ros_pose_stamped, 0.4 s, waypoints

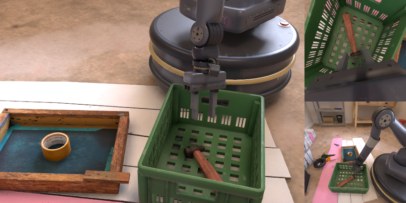R 440 277 198, 25 27 -93, 93 -35 15, 45. Camera 1054 729 769, -55 -60 -58, -74 68 0
pose: {position: {x: 0.4398, y: 0.2775, z: 0.1979}, orientation: {x: -0.800, y: -0.571, z: -0.180, w: 0.038}}
gripper: {position: 0.0448}

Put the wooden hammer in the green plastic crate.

pose: {position: {x: 0.4271, y: 0.2670, z: 0.2532}, orientation: {x: -0.800, y: -0.571, z: -0.179, w: 0.038}}
gripper: {position: 0.0906}
